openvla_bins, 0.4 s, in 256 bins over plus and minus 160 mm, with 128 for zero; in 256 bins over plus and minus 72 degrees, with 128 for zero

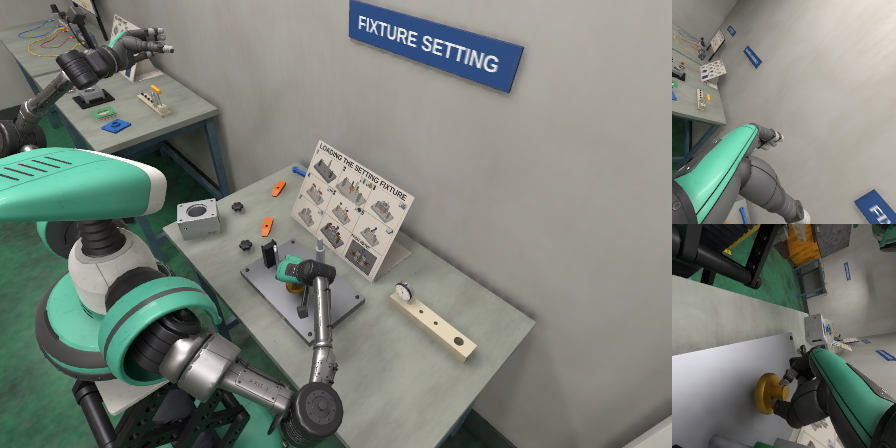R -120 166 1143, 12 29 95, -96 -22 19, 7, tips 15 32 124, 15 63 125, 7 45 62, -10 43 56, -22 42 50. L -424 -451 958, 87 -25 42, 47 63 -62, 96, tips 15 12 123, 21 -106 124, 4 -106 125, -13 -107 122, -28 -104 102. Base. Camera 963, 0 -73 -68

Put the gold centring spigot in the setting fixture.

128 133 133 128 128 128 0 127 127 128 128 128 128 128 128 128 128 128 128 128 128 128 128 128 128 128 128 128 255 128 128 128 128 128 128 128 128 128 128 128 128 128 128 128 128 128 128
